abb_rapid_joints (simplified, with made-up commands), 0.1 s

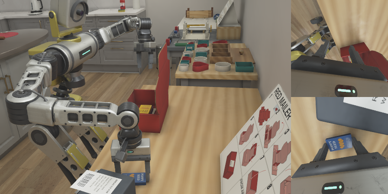R joints 77 71 -84 86 -94 84 -89, 444 -442 17, 0 0 -100, -97 -24 0, 74. L joints 112 75 -96 132 -70 87 -59, 310 230 151, 1 -21 -98, 89 -44 10, 64. Torso joints 327. Base. Camera 678 -1076 570, -25 88 -40, 97 25 -5
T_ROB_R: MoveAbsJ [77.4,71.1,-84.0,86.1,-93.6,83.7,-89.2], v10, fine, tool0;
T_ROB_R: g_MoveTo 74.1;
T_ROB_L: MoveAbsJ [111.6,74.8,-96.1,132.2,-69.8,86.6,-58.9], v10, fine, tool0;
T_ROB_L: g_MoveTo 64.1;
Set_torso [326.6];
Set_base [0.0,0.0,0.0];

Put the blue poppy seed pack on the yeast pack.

T_ROB_R: MoveAbsJ [77.8,71.4,-83.8,86.4,-93.5,84.2,-89.0], v20, fine, tool0;
T_ROB_R: g_MoveTo 69.8;
T_ROB_L: MoveAbsJ [111.7,74.8,-96.1,132.2,-69.8,86.7,-58.9], v10, fine, tool0;
Set_base [0.0,0.1,0.0];
